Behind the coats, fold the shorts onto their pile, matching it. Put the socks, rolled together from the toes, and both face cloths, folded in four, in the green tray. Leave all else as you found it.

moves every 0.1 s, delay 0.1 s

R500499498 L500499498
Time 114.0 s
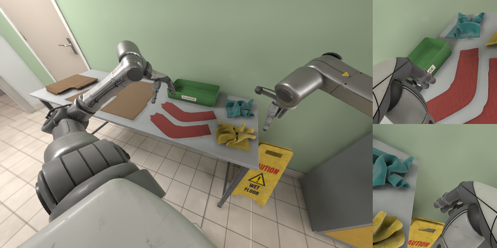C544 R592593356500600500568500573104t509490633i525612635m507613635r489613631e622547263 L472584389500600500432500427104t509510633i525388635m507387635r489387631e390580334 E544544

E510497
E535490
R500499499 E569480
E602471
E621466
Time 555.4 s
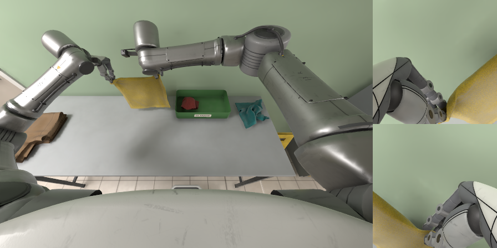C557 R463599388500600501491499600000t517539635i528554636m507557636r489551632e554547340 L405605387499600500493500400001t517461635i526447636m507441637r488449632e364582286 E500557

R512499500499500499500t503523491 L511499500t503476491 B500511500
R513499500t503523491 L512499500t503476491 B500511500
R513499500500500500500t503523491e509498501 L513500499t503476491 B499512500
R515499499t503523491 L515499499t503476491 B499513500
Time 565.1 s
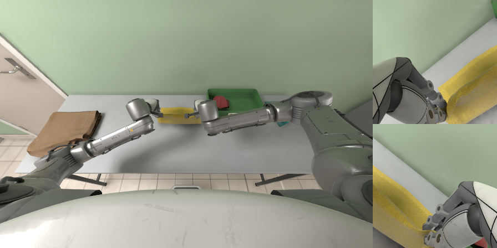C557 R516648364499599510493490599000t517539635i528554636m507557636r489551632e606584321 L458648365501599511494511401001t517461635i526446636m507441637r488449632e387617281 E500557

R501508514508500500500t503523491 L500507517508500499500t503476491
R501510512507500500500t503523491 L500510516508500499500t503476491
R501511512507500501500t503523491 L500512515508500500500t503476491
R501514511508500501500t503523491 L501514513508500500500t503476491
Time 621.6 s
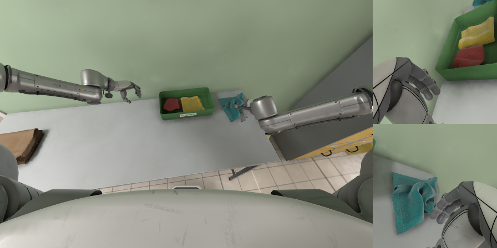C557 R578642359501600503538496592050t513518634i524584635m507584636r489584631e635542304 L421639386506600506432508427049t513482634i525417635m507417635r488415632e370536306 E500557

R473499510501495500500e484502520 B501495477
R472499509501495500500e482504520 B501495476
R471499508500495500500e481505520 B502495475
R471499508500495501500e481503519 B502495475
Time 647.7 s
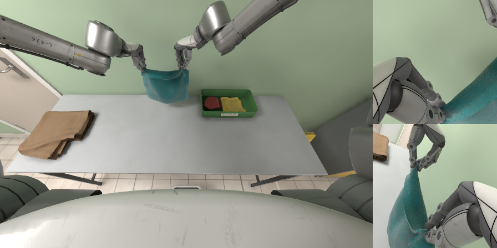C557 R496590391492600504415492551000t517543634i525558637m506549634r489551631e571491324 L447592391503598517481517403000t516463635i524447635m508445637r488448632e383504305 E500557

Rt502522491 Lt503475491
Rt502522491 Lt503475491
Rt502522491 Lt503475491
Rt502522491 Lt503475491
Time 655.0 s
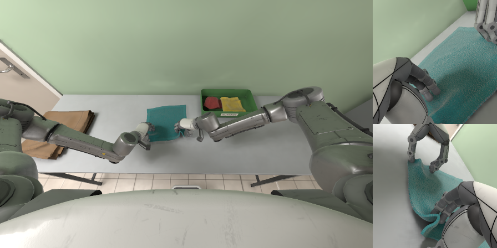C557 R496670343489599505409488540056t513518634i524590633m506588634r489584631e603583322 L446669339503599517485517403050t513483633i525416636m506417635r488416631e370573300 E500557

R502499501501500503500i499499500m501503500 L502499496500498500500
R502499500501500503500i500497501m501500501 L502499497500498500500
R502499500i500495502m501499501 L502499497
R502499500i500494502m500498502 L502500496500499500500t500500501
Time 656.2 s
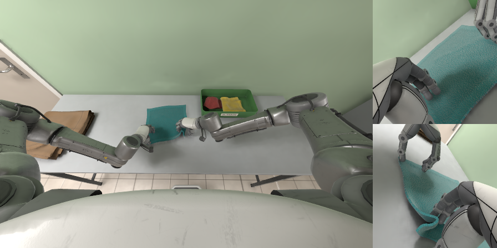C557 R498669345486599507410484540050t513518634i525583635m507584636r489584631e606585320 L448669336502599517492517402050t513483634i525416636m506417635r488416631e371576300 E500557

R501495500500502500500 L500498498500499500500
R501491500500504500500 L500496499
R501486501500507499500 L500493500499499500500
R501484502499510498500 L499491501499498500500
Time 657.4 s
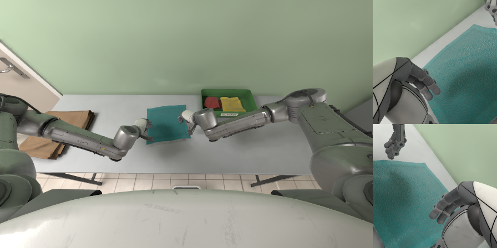C557 R499658350495600506439492579050t513518634i525583635m507584636r489584631e603583322 L445660340500600509502509400049t513482634i525416636m506417635r488416631e370568302 E500557

R501497504499510498500 L500493506499498500500
R501499502500508499500 L500496504499498500500
R500499501 L500497502
Re497497503
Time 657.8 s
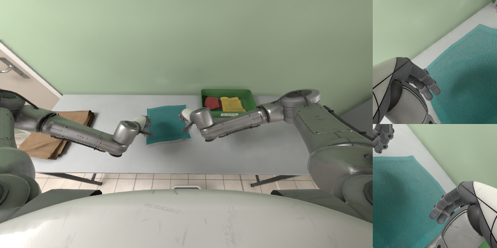C557 R499657352497600505450494587050t513518634i525583635m507584636r489584631e600585323 L445657342500600507505507400049t513482634i525416636m506417635r488416631e370565303 E500557

R501499499500500500500
R501499499
hold
R500499502500501500500 L500500502
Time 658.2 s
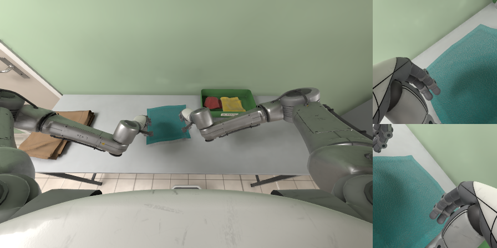C557 R499657352497600505450495587050t513518634i525583635m507584636r489584631e599583324 L445657342500600507505507400049t513482634i525416636m506417635r488416631e370565303 E500557

R499500506500503500500 L499500506499499500500
R498500512500505500500 L498500512
R498501516499507499500 L497500518499498501500
R497503520499510499500 L496503523499498501500e507495509
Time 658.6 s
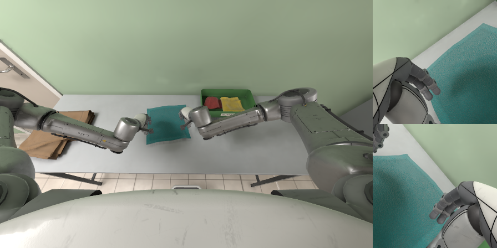C557 R499657357498600504456495590050t513518634i525583635m507584636r489584631e596584325 L444658347500600505507505400049t513482634i525416636m506417635r488416631e371564305 E500557

R496506524499512500500 L495506526498497500500e508495510
R496511526499514500500 L494510527498497500500e509499510
R496514525499515500500 L495512525499497500500e509503509
R497516518499512500500 L497514519499498500500
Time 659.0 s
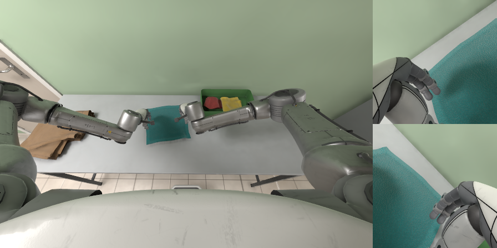C557 R497662367499600502474498597050t513518634i525583635m507584636r489584631e589587326 L441662358500600502511502401049t513482634i525416636m506417635r488416631e374563308 E500557

R498516511500508500500 L498516511
R500515504 L500515504
R501512500 L501511500
R501507498 L501506499
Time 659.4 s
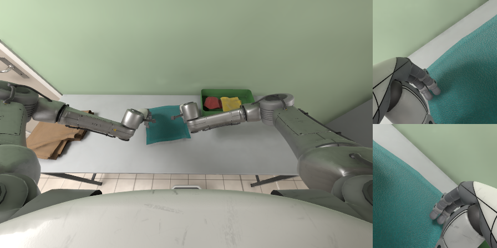C557 R496668370500600501481499598050t513518634i525583635m507584636r489584631e585592325 L441669361500600502512502401049t513482634i525416636m506417635r488416631e376567309 E500557

hold
hold
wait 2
R501501499 L501500499
R501502499
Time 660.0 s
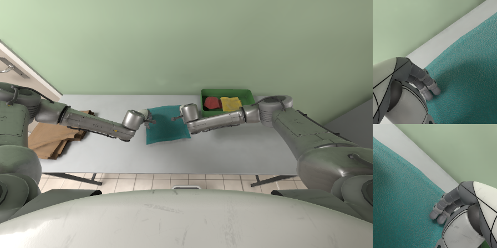C557 R496669370500600502481498598050t513518634i525583635m507584636r489584631e585593325 L441669361500600502512502401049t513482634i525416636m506417635r488416631e376568309 E500557

R501503499 L501500499
R501503499
R501503499 L501500499
R501503499
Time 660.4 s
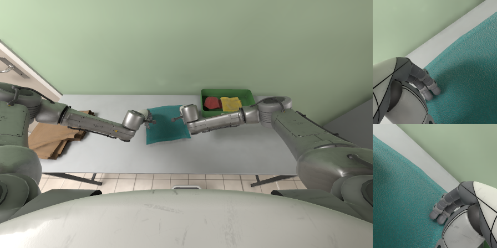C557 R496671370500600502481498598050t513517634i525583635m507584636r489584631e584594324 L441670361500600502512502401049t513482634i525416636m506417635r488416631e376568309 E500557

R501504499 L500501499
Rt500501500i500501500
hold
L501500500
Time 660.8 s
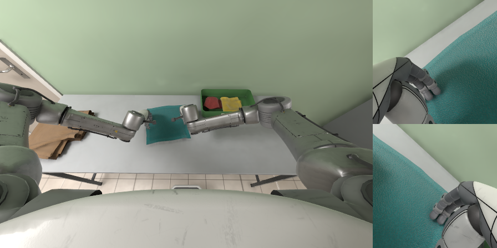C557 R496671371500600502481498598050t513517634i525583635m507584635r489584631e584594325 L441670361500600502512502401049t513482634i525416636m506417635r488416631e376568309 E500557

R501503499500501500500
hold
Ri501501500
Rt500502500 L501500499
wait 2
Rt501504500i500498500m500497500r500497500 Lt500497500i500504500m500503500r500503500
Rt501505500i500495500m500495500r500495500 Lt501495500i500506500m500505500r500505500
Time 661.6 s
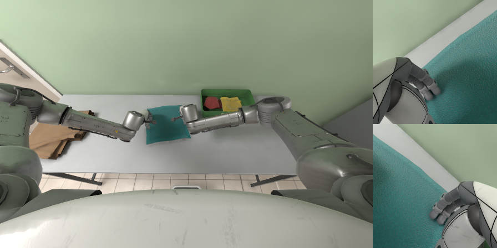C557 R496671371500600501481499598050t513517634i525583635m507583635r489584631e584594325 L441671361500600502512502401048t513481634i525417636m506417635r488417631e377569309 E500557

Rm500495500r500495500 L500501500t501495500i500506500m500505500r500505500
R501504499t501505500i500495500m500495500r500495500 Lt501495500i500506500m500505500r500505500
Rt501505500i500495500m500495500r500495500 Lt501496500i500506500m500505500r500505500
Rm500495500r500495500 Lt501495500i500507500m500505500r500505500
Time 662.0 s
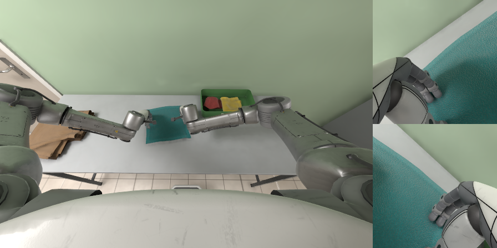C557 R496671371500600501481499598042t513519634i525577635m507577635r489577631e584594325 L441671362500600502512502401035t514476634i525425636m506424635r488424631e377569309 E500557

Rt501506500i500495500m500495500r500495500 L501501499t501495500i500507500m500505500r500505500
Rt501506500i500496500m500495500r500495500 Lt501495500i500507500m500505500r500505500
R501503499t501506500i500495500m500495500r500495500 L501502499t501495500i500507500m500505500r500505500
Rt501507500i500495500m500495500r500495500 Lt501495500i500507499m500505500r500505500
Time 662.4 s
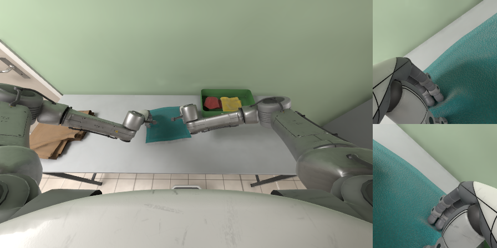C557 R496671371500600501481499598033t514522635i525572635m507571635r489570631e584594325 L441671362500600502512502401023t515471635i525433636m506431635r488430631e377569310 E500557

R501504499t501507500i500495500m500495500r500495500 Lt501495500i500508499m500505500r500505500
Rt501507500i500495500m500495500r500495500 L500501499t501494500i500507500m500505500r500505500
Rt501508499i500495500m500495500r500495500 Lt501494500i499505500m500505500r500505500
Rt501508499i500495500m500495500r500495500 Lt501494500i499506500m500505500r500505500
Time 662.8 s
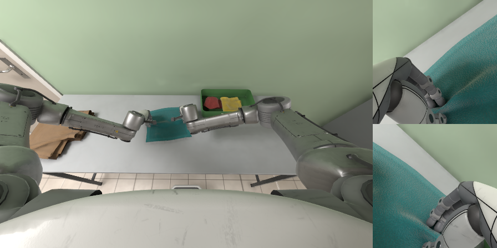C557 R496671371500600501481499598023t515527635i525566635m507565635r489564631e584594325 L441671362500600502512502401011t516466635i525441636m506436635r488436632e377569310 E500557

R501503499t501507500i500495500m500495500r500495500 L500502500t501494500i500507499m500505500r500506500
Rt501505500i500495500m500495500r500495500 Lt501493499i500507498m500505500r500506500
R501504499t501505500i500495500m500495500r500495500 L500502499t501497499m500506499r500506500
R501504499t501506500i500495500m500495500r500495500 Li499502499m500507499r500506500
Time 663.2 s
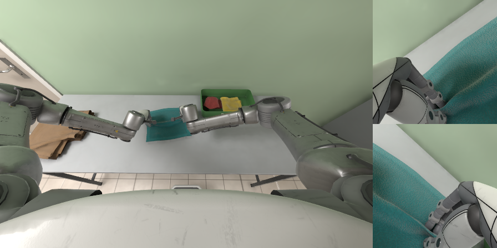C557 R496671371500600501482498598010t516533635i525559635m507559635r489558631e584594325 L441671362500600502512502401006t516465636i526446636m507440636r488443632e376569310 E500557

Rt501507500i500495500m500495500r500495500 Lt502488497i498504498m500503498
Rt500502500i500495500m500494500r500496500 Lt502480494i497508497m500504497
Rt501506498i499497499m499498499 Lt503473491i497512495m499506496
R502503498t502515496i498493498m499496498 Lt503475491
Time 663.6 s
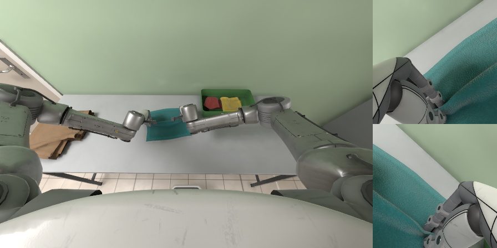C557 R496671371500600502482498598004t516534635i525553635m507555636r489552632e584594325 L441671362500600502512502401003t516463635i525446635m507442635r488448632e377569310 E500557

R502503498t503524493i498491496m499494497 Lt503476491
Rt503527491i497489495 L501502499t503477492
R501504499t503525491m500493496 Lt502477492
Rt503524491i497488495 L500502499t502477492m500505498
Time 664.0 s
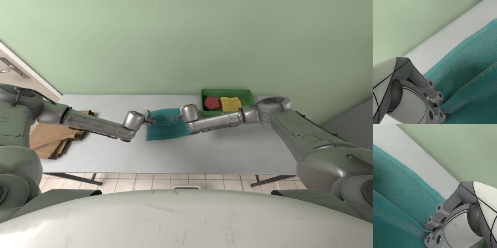C557 R496671371500600502482498598002t516537635i525554636m506555636r489552631e584594325 L441671362500600502512502401001t516462635i526446635m506443635r488448632e377569310 E500557

Rt503524492 Lt502478492
R501503499t503524492m499493497 L500503499t502478492
Rt503524492 Lt502478492
Rt503524492 Lt502478492
R501504499t503524491 Lt502478492
Rt503524491 L501502499t502478492
Rt503524491m499492496 Lt502478492
Rt503524491 Lt502478492
R501503499t503524491 L500502499t502478492
Rt503524491 Lt502478492
Rt503524491 Lt502478492
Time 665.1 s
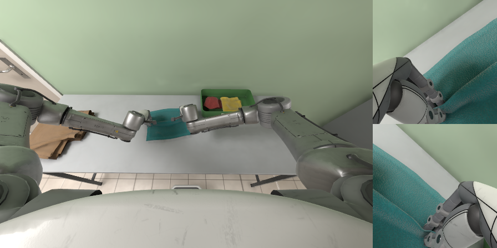C557 R496671371500600502482498598001t516538635i526555636m507555636r489552631e584594325 L441671362500600502512502401001t517461635i526446636m506442635r488448632e376569309 E500557

Rt503524491 Lt502478492
Rt503524491 Lt502478492
R501504499t503524491 L500501499t502478492
Rt503524491 Lt502478492
Rt503524491 L500502499t502478492
Rt503524491 Lt502478492
Rt503524491 Lt502478492
Rt503524491 Lt502478492
R501503499t503524491 Lt502478492
Rt503524491 Lt502478492
R501502499t503524491 L500500499t502478492
R501499499t503524491 L500497499t502478492
R501493499t503524491 L501492499t502478492
R501487499t503524491 L501485499t502478492
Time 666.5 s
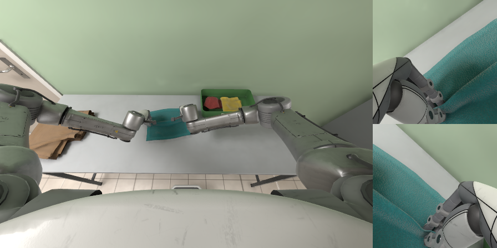C557 R496670371500600501482499598001t516538635i526555636m507556636r489552631e584594325 L441670361500600502512502401001t517461635i526446636m506443635r488448632e376568309 E500557

R502480498t503524491 L501479499t502478492
R502475498t503524491 L500474499t502478492e497480502
R501471499t503524491 L501471500t502478492
R501471499t503524491e503481508 L501471500t502478492
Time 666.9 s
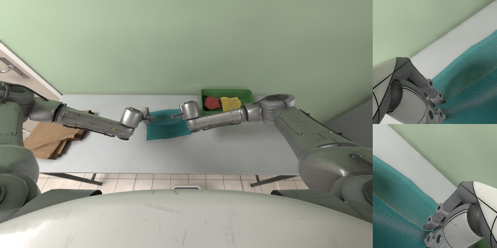C557 R496662370499600502482498598001t516538635i526555636m507556636r489552631e587589326 L441662361500600502512502401001t517461635i526446636m506443635r488448632e374561309 E500557

R501471500t503524491e503481508 L501471501t502478492
R501471501t503524491e502482508 L501471502t502478492
R502471503t503524491e502483507 L502471503t502478492
R503471504500501500500t503524491e502482506 L503471505499501500500t502478492
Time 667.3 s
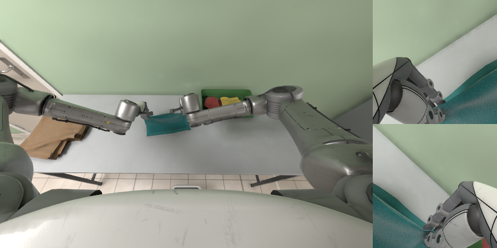C557 R496650371500600502482498598001t516538635i526555636m507556636r489552631e588581329 L441650362500600502512502401001t517461635i526446636m506443635r488448632e372553308 E500557

R503472505500502500500t503524491 L503472509t502478492
R504474507500503500500t503524491 L504474512500503501500t502478492
R505478510500504500500t503524491 L504477516501504501500t502478492
R506482513500504500500t503524491 L505481520501504500500t502478492
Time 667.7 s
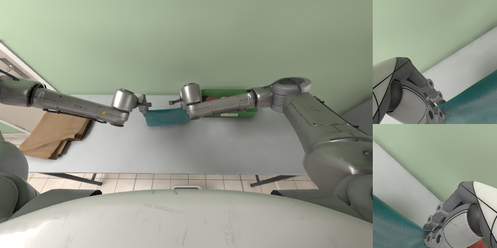C557 R497641373500600502484498599001t516538635i526555636m507556636r489552631e589577331 L442640366500600501510501400001t517461635i526446636m506443635r488448632e372547308 E500557

R506486515501504500500t503524491 L505486524501504500500t502478492
R507490516501504500500t503524491 L506490525501505500500t502478492e511492510
R507493517502505500500t503524491e497494503 L506492526501505500500t502478492
R507496518502505500500t503524491 L506495526501505500500t502478492
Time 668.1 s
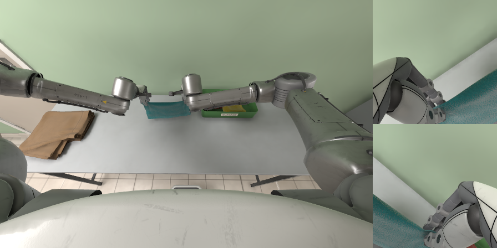C557 R500634381500600503491497600001t516538635i526555636m507556636r489552631e589572332 L444634377500600503502503400001t517461635i526446636m506443635r488448632e376541312 E500557

R505498517502504500500t503524491 L505498525502504500500t502478492
R504501514501503500500t503524491 L504501522502503500500t502478492
R504502512501503500500t503524491 L503502517502503500500t502478492
R503502509501502500500t503524491 L502502512t502478492
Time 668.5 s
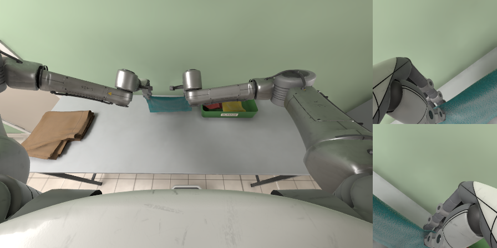C557 R501634387500600504496496600001t516538635i526555636m507556636r489552631e587572332 L445634387500600504497504400001t517461635i526446636m506443635r488448632e379542315 E500557

R502502505501501500500t503523491 L502502507501501500500t502478492
Rt503523491 L502500503t502478492
Rt503523491 Lt502478492
Rt503523491 Lt502478492
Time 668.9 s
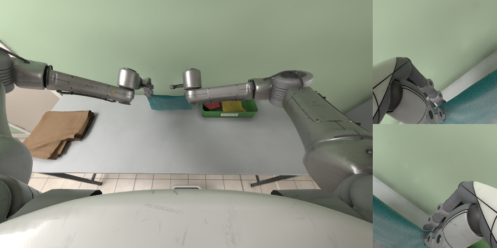C557 R502635390500600505498495600001t516538635i526554636m507556636r489552631e587573332 L446635390500600505495505400000t517461635i526446636m506443635r488448632e380543315 E500557

R501499499t503524491 Lt502478492
Rt503524491 Lt502478492
Rt503524491 Lt502478492
Rt503524491 Lt502478492
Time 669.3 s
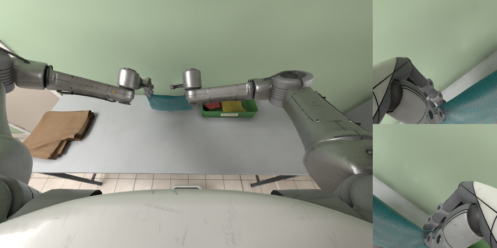C557 R502635390500600505498495600001t516538635i526554636m507556636r489552631e587573332 L446635390500600505495505400000t517461635i526446636m506443635r488448632e380543315 E500557

Rt503524491 Lt502478492
Rt503524491 Lt502478492
Rt503524491 Lt502478492
Rt503524491 Lt502478492
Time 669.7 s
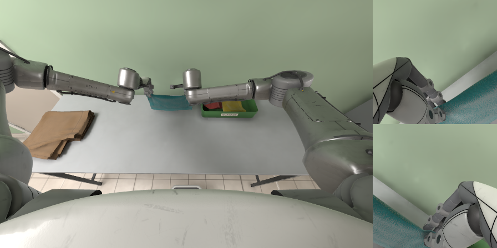C557 R502635390500600505498495600001t516538635i526554636m507556636r489552631e587573332 L446635390500600505495505400000t517461635i526446636m506443635r488448632e380543315 E500557

Rt503524491 Lt502478492
Rt503524491 Lt502478492
Rt503524491 Lt502478492
Rt503524491 Lt502478492
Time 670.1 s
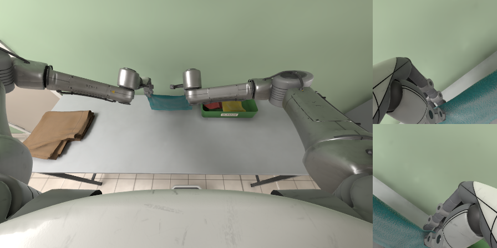C557 R502635390500600505498495600001t516538635i526554636m507556636r489552631e587573332 L446635390500600505495505400000t517461635i526446636m506443635r488448632e380543315 E500557

Rt503524491 Lt502478492
Rt503524491 Lt502478492
Rt503524491 Lt502478492
Rt503524491 Lt502478492
R501500499t503524491 L501500499t502478492
R501503498501501500500t503524491 L501503498501501500500t502478492
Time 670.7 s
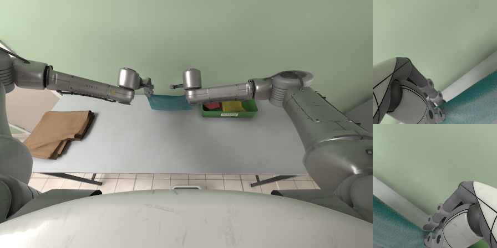C557 R502635390500600505498495600001t516538635i526554636m507556636r489552631e587573332 L446635390500600505495505400000t517461635i526445636m506443635r488448632e380543315 E500557

R501506496502501500500t503524491 L501507496502501500500t502478492
R501510492503500500500t503523491 L500511492503501499500t502478492
R501512488504500501500t503523491 L500513487505500499500t502478492
R501513481506500501500t503524492e503514494 L500514480506500500500t502478492e492519492
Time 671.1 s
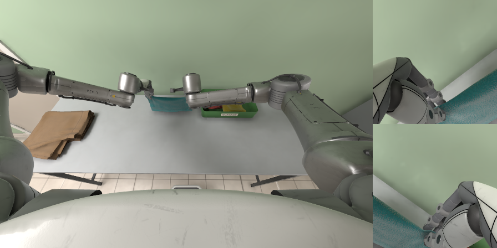C557 R502639388500600509498491600001t516538635i526554636m507556636r489552631e587577331 L446639388501600509495509401000t517461635i526445636m506443635r488448632e378549313 E500557

R500512474507500500500t503523492e504515493 L501512474507500500500t502478492e491519490
R500509470507500500500t503523492e503516493 L501509471507500500500t502478492e490518488
R500508470506500500500t503523491i496487495e503516493 L500508470506500499500t502478492e489517488
R501506471505500500500t503523492e503514493 L500506470505500499500t502478492
